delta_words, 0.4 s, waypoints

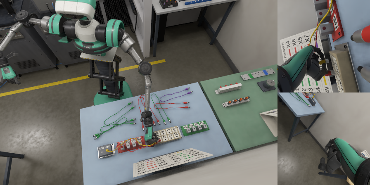R -946 941 615, -7 100 -6, 48 -1 -88, 14, tips 17 26 106, 17 67 108, 6 43 74, -10 40 66, -21 39 59. L 93 1114 174, 68 46 -56, 59 11 80, 3, tips 17 -34 106, 21 -57 109, 7 -45 62, -10 -43 56, -22 -41 51. Base. Camera 2021, -3 88 47, 100 3 0

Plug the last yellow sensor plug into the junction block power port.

R right 0t500500500i500500500m500500500r500500499l500500500 L left 4 down 6 away 4 tipaway 0 close 3t502486493i501515491m500500500r500500500l500500500 B500500500
